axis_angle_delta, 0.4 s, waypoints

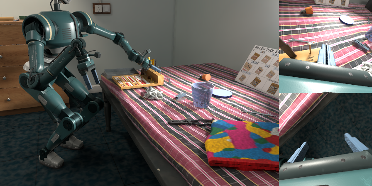R 454 -316 178, 34 0 -94, 22 -97 8, 110. L 613 302 109, 83 26 -49, 29 -96 0, 3. Base. Camera 1107 -1369 575, -34 88 -34, 93 36 0

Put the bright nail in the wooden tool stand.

left position: 0.0 0.0 -1.0; gripper: 0.0
base: 0.0 0.0 0.0
